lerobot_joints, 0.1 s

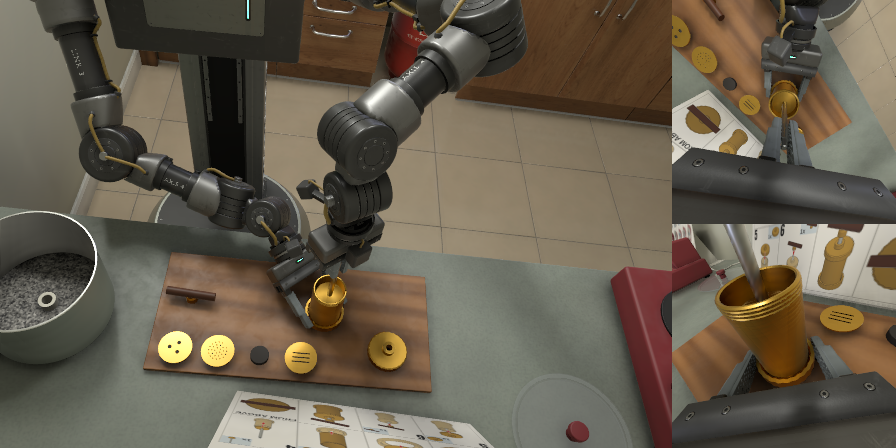R joints 44 -11 -87 66 15 -41 -130, 566 249 27, 71 55 -43, 61 -79 0, 73. L joints 115 26 -124 93 -66 21 8, 569 252 199, 0 0 -100, -55 83 0, 9. Torso joints 741. Base. Camera 1007 140 980, -55 12 -82, 2 99 13
{"right_j1.pos": 43.7, "right_j2.pos": -10.9, "right_j3.pos": -86.9, "right_j4.pos": 66.3, "right_j5.pos": 15.3, "right_j6.pos": -41.0, "right_j7.pos": -130.0, "right_grip.pos": 66, "left_j1.pos": 114.6, "left_j2.pos": 26.4, "left_j3.pos": -124.0, "left_j4.pos": 93.1, "left_j5.pos": -66.3, "left_j6.pos": 20.6, "left_j7.pos": 8.1, "left_grip.pos": 9, "t1.pos": 740.7, "forward.pos": 0.0, "left.pos": 0.0, "turn_left.pos": 0.0}

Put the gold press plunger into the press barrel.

{"right_j1.pos": 43.8, "right_j2.pos": -10.9, "right_j3.pos": -87.0, "right_j4.pos": 66.7, "right_j5.pos": 15.4, "right_j6.pos": -41.2, "right_j7.pos": -130.1, "right_grip.pos": 58, "left_j1.pos": 111.0, "left_j2.pos": 26.1, "left_j3.pos": -125.8, "left_j4.pos": 93.0, "left_j5.pos": -62.8, "left_j6.pos": 17.2, "left_j7.pos": 8.8, "left_grip.pos": 0, "t1.pos": 740.3, "forward.pos": 0.2, "left.pos": 0.0, "turn_left.pos": 0.0}
